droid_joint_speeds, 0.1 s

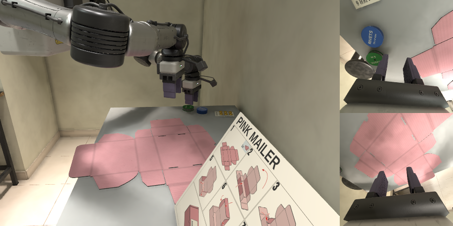R joints 79 27 -93 109 78 -86 90, 455 -56 231, 0 0 -100, -12 -99 0, 47. L joints 28 42 -42 99 49 -93 18, 473 292 80, 0 0 -100, -32 -95 0, 38. Torso joints 424. Base. Camera 616 -825 483, -20 90 -38, 98 22 0

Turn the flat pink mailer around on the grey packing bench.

[-0.36, 0.43, -0.19, 0.15, -0.43, 0.29, 0.05, 0.88, 0.30, -0.38, -0.32, -0.18, -0.10, -0.09, -0.50, 0.97, 0.000, 0.000, 0.000, 0.00]
